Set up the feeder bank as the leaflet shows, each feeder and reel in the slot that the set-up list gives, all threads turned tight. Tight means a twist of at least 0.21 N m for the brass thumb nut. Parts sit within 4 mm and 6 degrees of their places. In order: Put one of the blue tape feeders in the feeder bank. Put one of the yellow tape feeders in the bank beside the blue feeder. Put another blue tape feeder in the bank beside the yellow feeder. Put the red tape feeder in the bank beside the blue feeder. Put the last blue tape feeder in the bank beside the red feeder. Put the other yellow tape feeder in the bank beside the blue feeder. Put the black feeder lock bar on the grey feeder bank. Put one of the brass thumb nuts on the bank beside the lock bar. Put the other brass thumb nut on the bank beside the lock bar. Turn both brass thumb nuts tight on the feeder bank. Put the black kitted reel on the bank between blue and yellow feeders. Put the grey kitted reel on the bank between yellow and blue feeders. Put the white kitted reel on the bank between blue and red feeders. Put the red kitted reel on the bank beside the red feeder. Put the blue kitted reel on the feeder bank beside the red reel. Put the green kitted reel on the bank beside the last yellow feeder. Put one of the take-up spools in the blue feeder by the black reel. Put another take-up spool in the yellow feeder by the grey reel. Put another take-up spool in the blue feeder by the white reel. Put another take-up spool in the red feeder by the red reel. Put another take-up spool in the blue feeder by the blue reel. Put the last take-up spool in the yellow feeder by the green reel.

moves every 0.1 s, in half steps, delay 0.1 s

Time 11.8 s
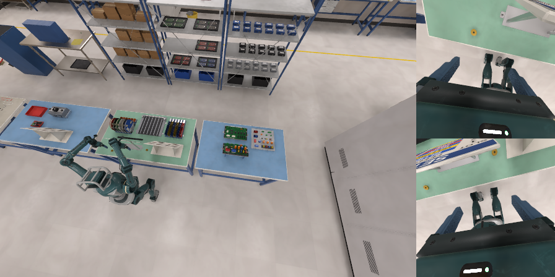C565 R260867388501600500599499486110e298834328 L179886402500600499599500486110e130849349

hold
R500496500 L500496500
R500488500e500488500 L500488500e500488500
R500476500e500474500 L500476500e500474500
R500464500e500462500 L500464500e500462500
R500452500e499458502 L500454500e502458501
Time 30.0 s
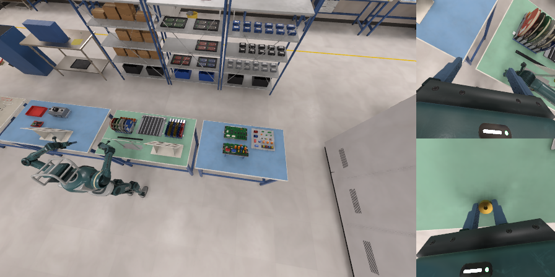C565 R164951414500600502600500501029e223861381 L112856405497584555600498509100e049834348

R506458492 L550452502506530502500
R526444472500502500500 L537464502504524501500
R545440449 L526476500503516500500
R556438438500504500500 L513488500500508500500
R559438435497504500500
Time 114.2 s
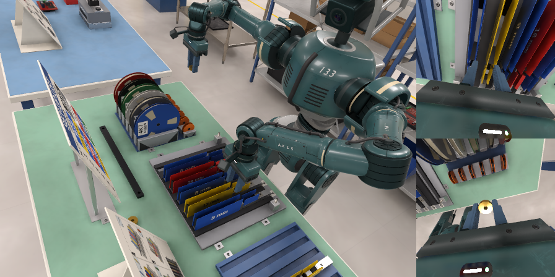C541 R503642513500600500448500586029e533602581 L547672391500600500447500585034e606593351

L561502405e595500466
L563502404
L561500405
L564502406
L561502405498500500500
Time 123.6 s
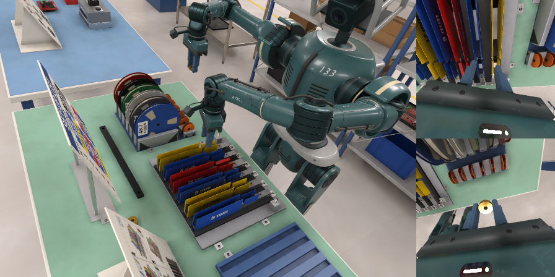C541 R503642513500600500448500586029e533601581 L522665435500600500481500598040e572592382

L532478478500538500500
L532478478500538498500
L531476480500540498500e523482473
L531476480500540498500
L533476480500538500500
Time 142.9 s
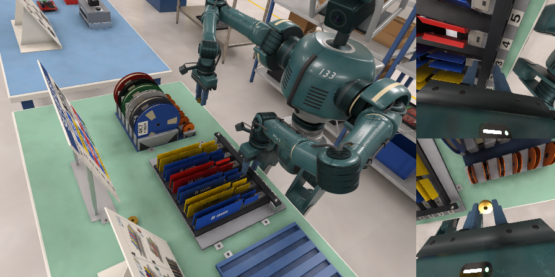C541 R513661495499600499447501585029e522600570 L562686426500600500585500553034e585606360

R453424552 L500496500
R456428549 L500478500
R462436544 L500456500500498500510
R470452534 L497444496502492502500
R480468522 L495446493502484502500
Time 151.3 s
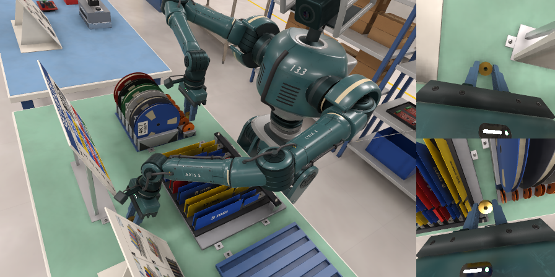C541 R505660461499600500446499584029e480588530 L471696371473595483447500585028e556620369

hold
hold
L500496500
L504476499
L513454502500496500500
L542438506500484500500
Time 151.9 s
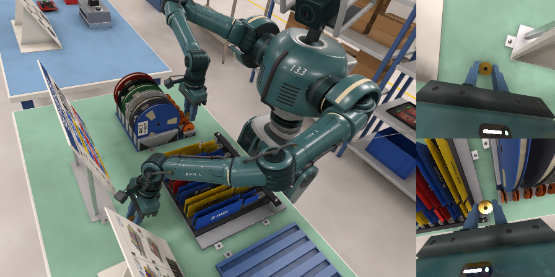C541 R505660461499600500446500584029e480589530 L472693371473595483447500585028e557618367

L571434511500470500500
L590432513500462500500e553448445
Re502492498 L597436516502460500500e549450456
L597442516502460498500
L597448516500458498500
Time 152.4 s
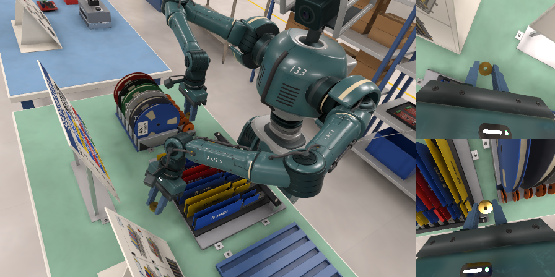C541 R505660461499600500446500584029e480587530 L492676374478595476425500566028e570606354

L597464516500458498500
L597476516500460500500e540484476
L599488516502460500500e541488478
L599494518502460498500e537494481
L599500518502460498500e535500483
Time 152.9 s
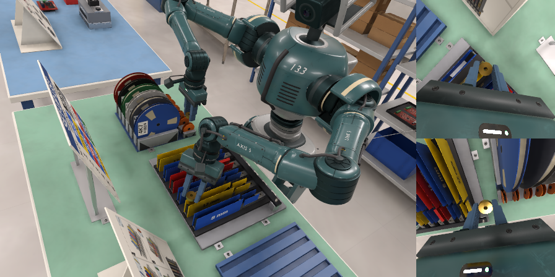C541 R505661461499600500446500584029e480588530 L517669379488595470407499536028e581602348

L595498517500460498500
L595498517500460498500
L589498516502462500500
L568498514502470500500
L545500510500480498500
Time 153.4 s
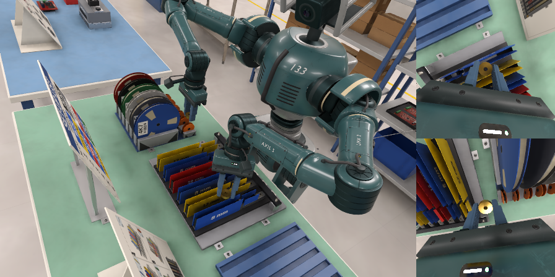C541 R505660461499600500446500584029e480587530 L540668383498595468400499502028e589603344

L523500504
hold
L502500500
hold
B499501500
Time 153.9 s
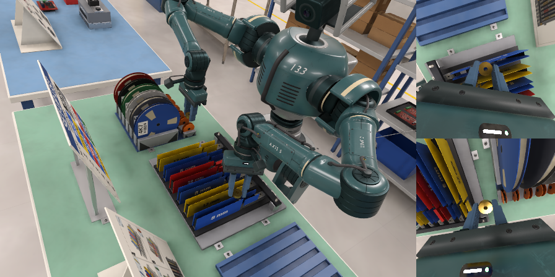C541 R505660461499600500446500584029e480587530 L545668384501595468400500496028e590603344

B491505500
B478512500
B465519500
R506496501 L506498501500500502500 B459523500
B462521500
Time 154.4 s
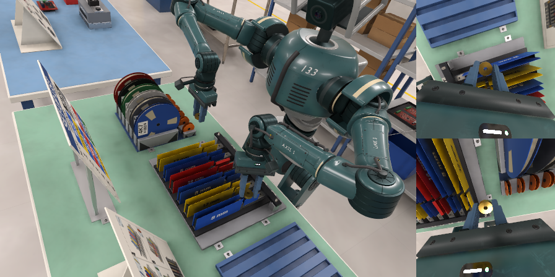C541 R519660462499600500446500584029e494587530 L559668385501595468400500496028e604603344

B473515500
hold
hold
hold
hold
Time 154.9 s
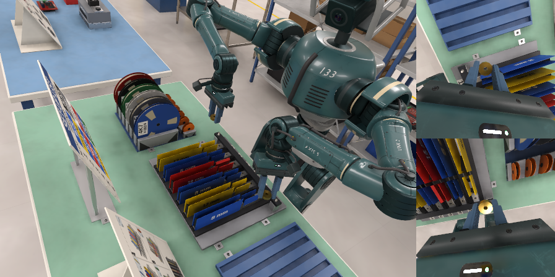C541 R527661462499600500446500584029e502587531 L566668385501595468400500496028e612603345

hold
hold
hold
R500504502 L502502502
R514518508 L517508513
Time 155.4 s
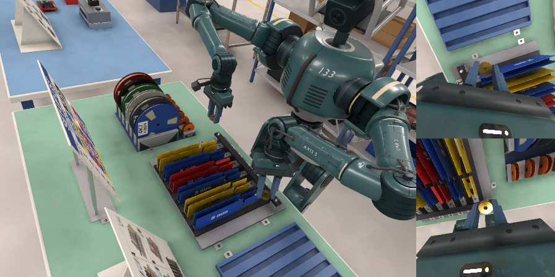C541 R527660462499600500446500584029e502587531 L566668385501595468400500496028e612603345

R525536516 L535518524
R535552524 L547526534
R537558525 L552530539
R531548523 L543526533
R521532514 L528516521502500498500
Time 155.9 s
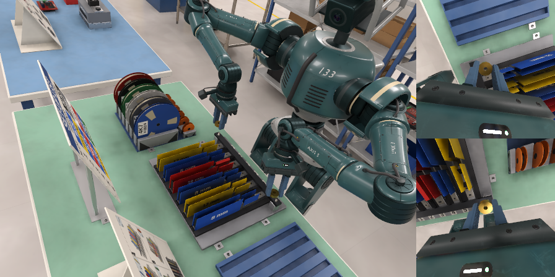C541 R535673467499600500446500584029e500594530 L577674393500595468400499497028e611609345

R509516506 L514508512
hold
R500500500
hold
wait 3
R500514502 L508512499498500500500
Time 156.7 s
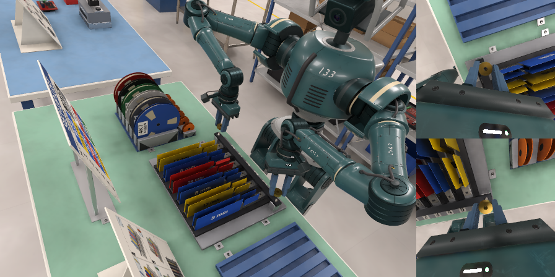C541 R536675468499600500446500584029e500595530 L579675394502595468400500496028e610610346

R501528504 L514524499
R501528504 L514524499498500500500e500510502
R498518502 L508518500e496502503
R500516502 L502514502e496504503
R500516502 L500514500
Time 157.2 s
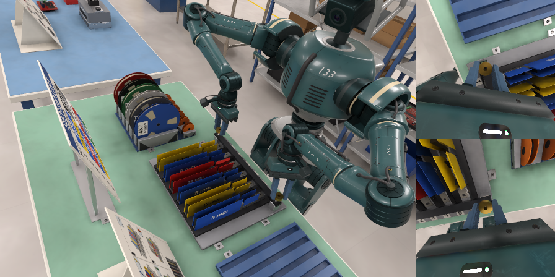C541 R536681469499600500447500584029e500599529 L581680394501594467400500496028e610612346

L500510500
hold
hold
L500500498498500500512
hold
L500500500
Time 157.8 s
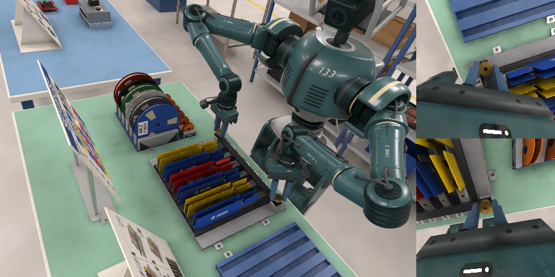C541 R536682469499600499446500584029e500599529 L581682394501594467400500497036e610613346

hold
L500496500
L494480499
L490464500502500500500
L488460500508506499500
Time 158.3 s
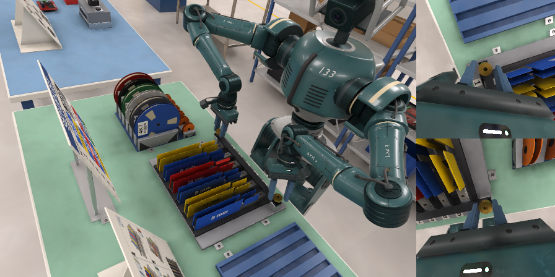C541 R536682469499600499446500584029e500599529 L581679394501594467400500497040e610611346

L490468500514514497500
L494484499518520499500
L498496498522524498500
L500502498522524498500
L502504500522524498500
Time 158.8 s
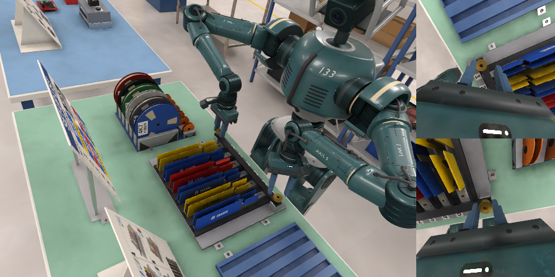C541 R536682469499600499446500584029e500599529 L579674394499598481401501512040e621607342

L502504502522522496500
L502504500520520496500
L500502500514516497500
L502502500510510498500
hold
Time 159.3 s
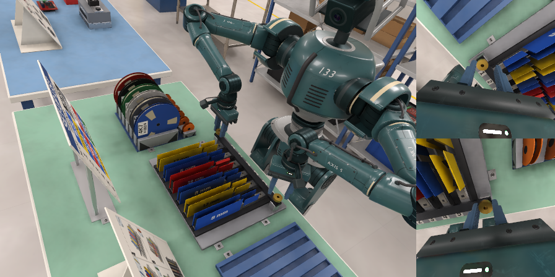C541 R536682469499600499446500584029e500599529 L579675394500600498404501529040e630607341

L500500500
L500500500500500500500
hold
L500500500
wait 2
L507518507
L512536510
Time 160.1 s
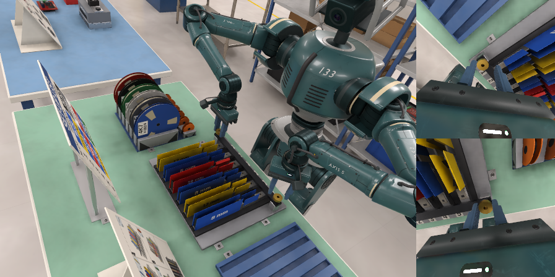C541 R536682469499600499446500584029e500599529 L579675394500600499405500530040e630608341

L512540508
L505530503e496508501
Re501492494 L500516500
hold
hold
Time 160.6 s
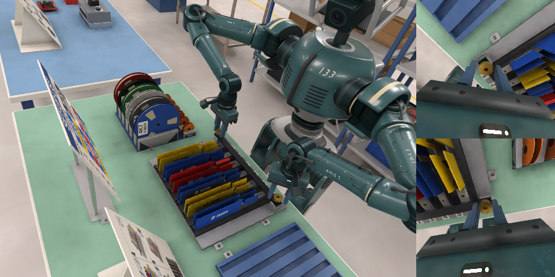C541 R536682469499600499447500584029e500598529 L581682395500600499405500530040e630611341

L500500500500500498460
hold
hold
hold
hold
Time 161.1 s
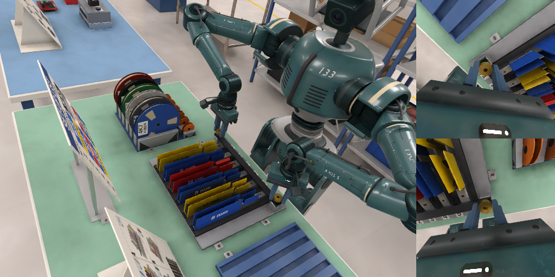C541 R536682469499600499447500584029e500598529 L581683395501600499405501530027e629611341

hold
R500500500500506500500 L500498502500508500500
R500500500500544500500 L500498502500544500500
R500500500500586500500 L500498502500584500500
R500502502500606500500 L500498502500604500500
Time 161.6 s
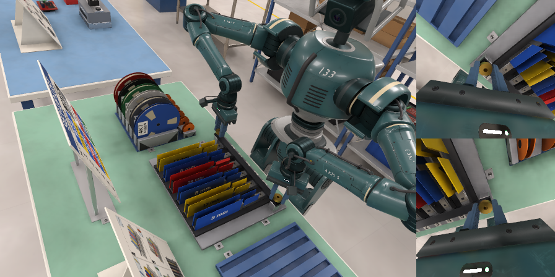C541 R536682469499600500474500597029e500600529 L581683395501600499418501557027e629610341

R500502502500610500500e501516506 L500500500500608500500e496486501
R500502502500612498500 L502500500500608498500
R500502502500612498500 L502500500500608498500
R500502502500612500500e501514508 L502500500500608498500e496486499
R500502502500612500500 L502498500500608498500
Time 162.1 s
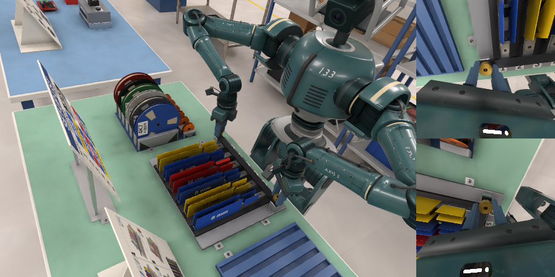C541 R536682469499600500567501574029e500604531 L581683395500600499501501600027e628607341

R498502502500612500500 L502500498500608498500
R498502502500612500500e502518510 L502500498500608498500
R498502502498612500500 L502500498497608496500
R498502502500610500500e501512508 L502500498497608496500e488482500
R498502502500610500500 L501500496498608498500
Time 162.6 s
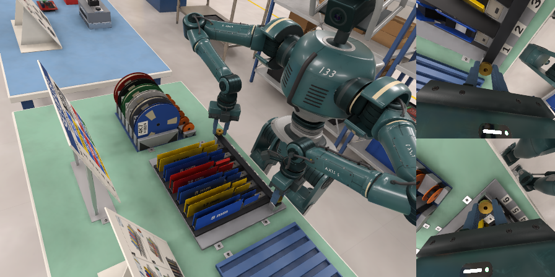C541 R536682469499600500599501484029e500609533 L581683396500600500583500556027e627604341

R498502502500612500500 L501500496498608498500
R498502502500612500500e503516506 L501500496498606498500
R498502502500612500500 L501500496498606498500
R498502502500612500500 L501500496498608498500e492482501
R498502502500612500500 L499500496498608498500
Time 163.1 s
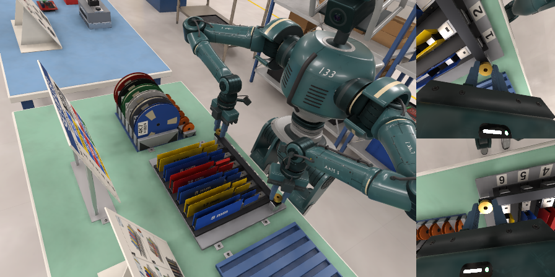C541 R536682469499600500539500408029e501613534 L581683396500600500593500463027e625601342

R498502502498612500500e503512507 L499500496498608498500
R498502502498612500500 L499500496498608498500
R498502502498612500500 L499500496498608498500e489484504
R498502502498604500500 L497500496498608498500
R498502502500566500500 L497500496498608498500e494496501
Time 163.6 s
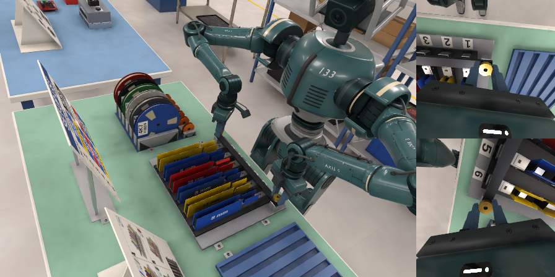C541 R536682468499600500445500416029e502617535 L582683395501600500522500402027e624597342

R498502502500526500500 L497500496498608498500
L498500498498608498500
L498500498498602500500
L498500498498566500500
R498502502500500500500
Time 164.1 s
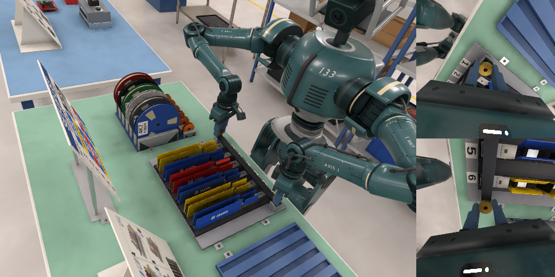C541 R536682468499600500436500423029e502617535 L582683395501600499440500420027e623596342

hold
hold
R500500500
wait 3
R500500500500500500510 L498498500498500500511
R500500500500500500509
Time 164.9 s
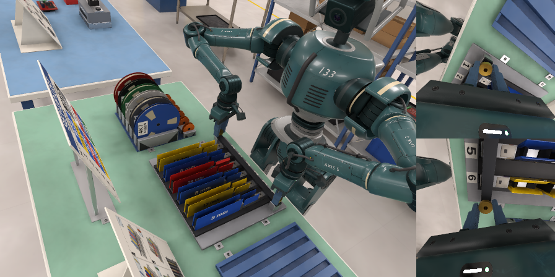C541 R536682468499600500436500424031e502617535 L581683395501600499439500421029e623596342

hold
hold
R500500500500482500500 L500502500500484500500
R498500502500440500500 L500500500500440500500
R496500503500402500500 L500500500500402502500
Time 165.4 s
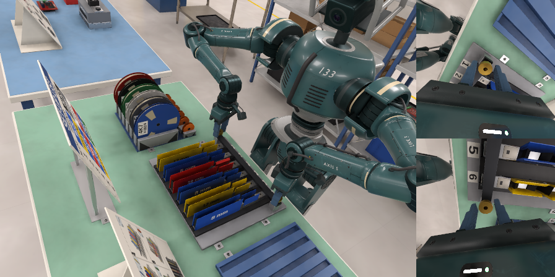C541 R536682469499600500443500418038e502617535 L581683395501600499446499416038e623596342

R498500502500388500500e498482498 L500500500500388502500
R500500500500386500500 L500500500500386502500
R500500500500384500500 L500500500500384500500e502510500
R500500500500384500500 L502500500500384500500
R500500500502384500500e496480489 L500500500500386500500
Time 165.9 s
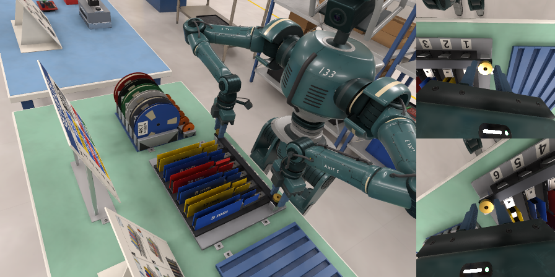C541 R536682469500600500549500413038e501613535 L581682395501600499552499415038e625600342

R502500498500384502500 L500500500500386502500
R500500498500386500500 L500500500498384502500
R500500500500386500500 L500500500500384500500e504508499
R500498500500384500500 L500500500500386500500
R500498500500384500500e499480492 L500500500500386500500
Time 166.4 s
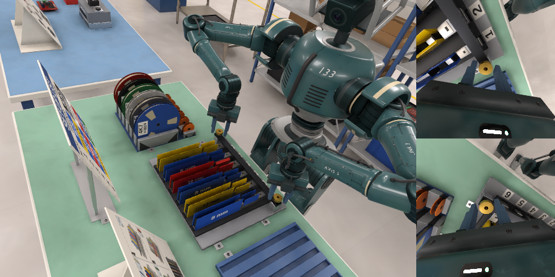C541 R536682469499600500600501497038e500609533 L581682395501600499600499501038e627604341

R500500500502386500500 L500500500500384502500
R500500500500386502500 L500500500498384502500
R500500500500384500500e498482490 L500500500500386500500
R500498500500384500500 L500498500500386500500
R500498500502384500500 L500498500500384502500e504508501
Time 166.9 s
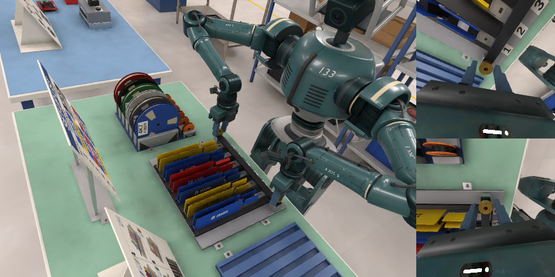C541 R536682469499600500562501579038e500605532 L581682395501600499559500581038e628607341

R502500500502386500500 L500500500500384502500
R500500500500386500500 L500500500500384502500
R500500500500384500500e499482494 L500500500500384500500e502510500
R500498500500384500500 L500500502500386500500
R500498500500384502500 L500500500500386500500
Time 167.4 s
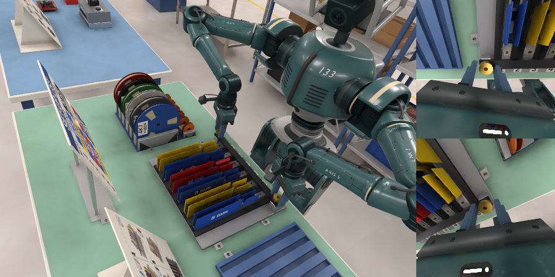C541 R536682469500600500454500589038e500600529 L581682395501600499451501587038e629610341

R500500500500386502500e500484490 L500500500500386502500
R500500498500386500500 L498500500500384502500
R500500498502384500500 L500500500500384502500e504508501
R500500500502384500500 L500500500500384500500
R500500500500384502500e501476485 L500498500500386500500
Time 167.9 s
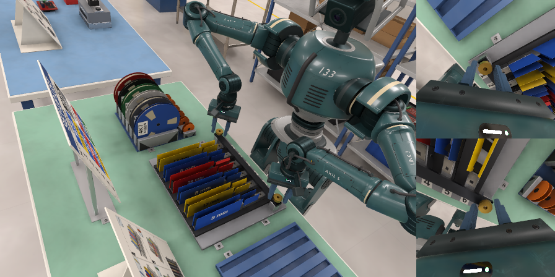C541 R536681469499600500400499506038e500595527 L581682395501600499400501502038e631613342

R500500500500402500500 L500500500500402500500
R500498500500444500500 L500500500498444502500
hold
R500500500 L500500500500498500500
R500500500500502500462 L500500500502500500462
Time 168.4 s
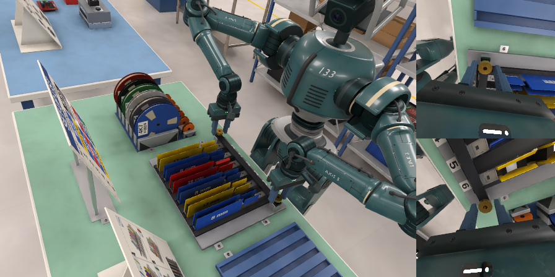C541 R536681469499600500408499462038e500593526 L581682395500600498409500458038e631615342

hold
R500500500500500500500
hold
R500500500500518500500 L498500498498518500500
R500500500500560500500 L498500498498560500500e494490499
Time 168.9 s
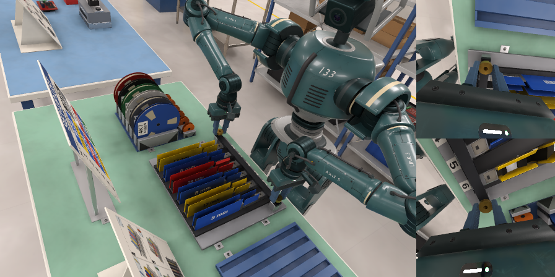C541 R536681469499600500406499466028e500593526 L581682395501600499408500462029e631615342

R500500500500596500500 L498500498500598500500
R500500500500612500500 L498500498500614500500
R498500500500616500500 L498500498500616500500e492486501
R498500500500616500500 L498500498500616498500
R498500500498616500500e500512510 L500500498500616498500
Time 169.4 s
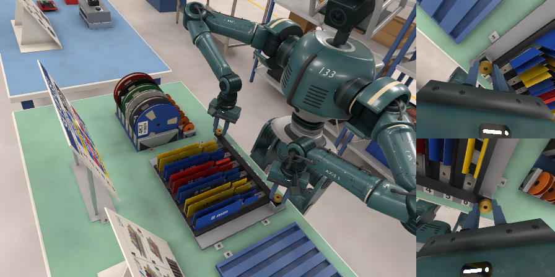C541 R536681469499600500418499557027e500598528 L581682395500600499415501553029e630612341

R498500500498614500500 L500500498500618498500
R498500500500614500500 L500500498498618498500
R498500500498616500500 L500500498498616498500e493484497
R498500500498616500500e500514512 L500500498498616498500
R498500500498616500500 L500500498498616498500
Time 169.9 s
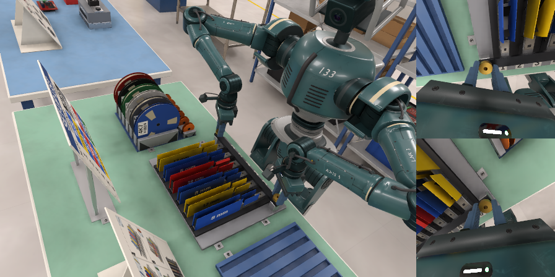C541 R536681469499600500507500600027e500602530 L581682395500600500503500600029e629608341

R498500500498616500500 L500500498498616498500
R498500500498616500500e500514512 L500500498498616498500
R498500502498616500500 L500500498498614498500
R498500502498616500500 L500500498498614500500e490484502
R498500502498614500500 L500500498500616500500
